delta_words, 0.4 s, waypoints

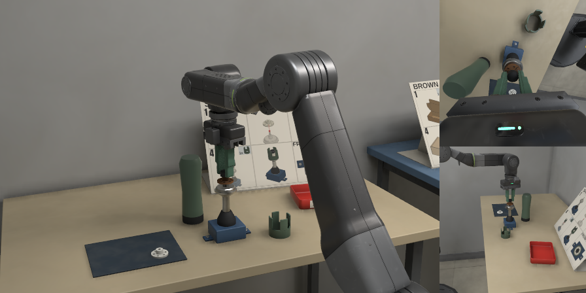R -1 467 1321, 0 100 -1, 60 -1 -80, 24. Base. Camera 645, -1 29 96, 100 3 0

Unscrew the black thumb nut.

R near 1 ccw 50 close 24 B500500500
